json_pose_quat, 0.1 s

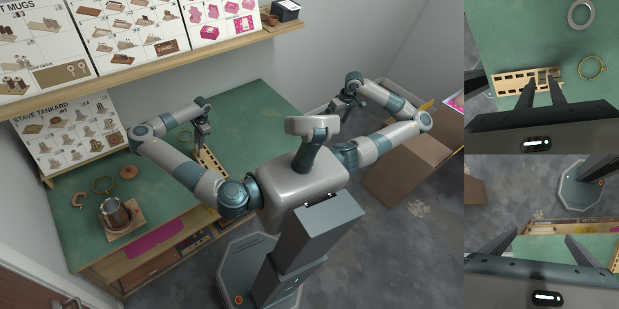R 337 -448 296, 0 0 -100, 0 100 0, 128. L 591 186 134, -2 11 -99, 99 15 0, 33. Base. Camera -314 458 1226, 55 -29 -78, -41 -91 6
{"right": {"position": [0.337, -0.448, 0.296], "rotation": [0.001, 0.000, -1.000, -0.001], "gripper": 0.128}, "left": {"position": [0.591, 0.186, 0.134], "rotation": [0.042, -0.649, -0.759, -0.035], "gripper": 0.033}, "base": [0.000, 0.000, 0.000]}

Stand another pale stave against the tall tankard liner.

{"right": {"position": [0.336, -0.449, 0.296]}, "left": {"position": [0.590, 0.187, 0.126], "rotation": [0.041, -0.649, -0.759, -0.035]}}
